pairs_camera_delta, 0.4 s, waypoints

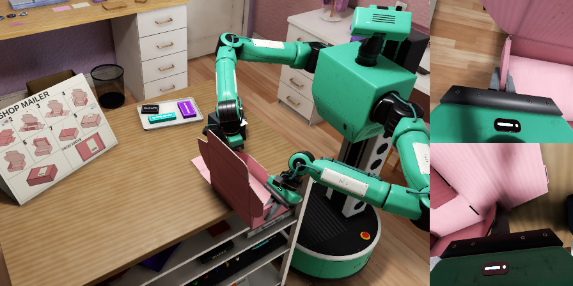R 83 55 1464, 18 79 58, -24 -54 81, 0. L 164 232 1238, -48 83 29, -56 -54 62, 9. Base. Camera 1864, 3 -77 -64

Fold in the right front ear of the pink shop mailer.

R: position x=-14 y=+41 z=-50 rotation rx=+0.0 ry=-0.1 rz=+0.2 | L: position x=+1 y=+0 z=+0 rotation rx=+0.3 ry=+0.0 rz=+0.8 grip=-3 | base forward=+0 left=+0 turn_left=+0.0
